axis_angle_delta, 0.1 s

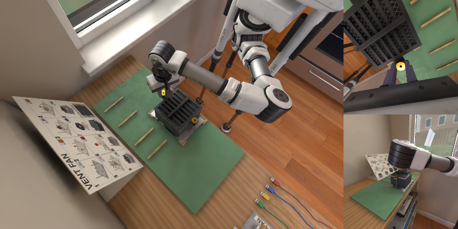R 641 -89 955, 0 0 -100, 96 -29 0, 22. Base. Camera 896 201 1625, -29 -27 -92, -71 70 2

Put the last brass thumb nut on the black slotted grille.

position: 0.1 0.0 -0.1; rotation: 0.00 -0.01 -1.00 30.6; gripper: 0.0
